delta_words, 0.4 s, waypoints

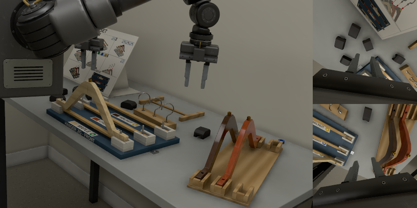R 145 306 1194, -1 100 0, 99 1 -11, 38. L -251 397 1676, 0 100 0, 97 0 -26, 32. Base. Camera 1359, 3 30 95, 100 -9 0

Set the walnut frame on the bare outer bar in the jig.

R right 107 down 22 near 35 cw 19 tipright 1 L right 0
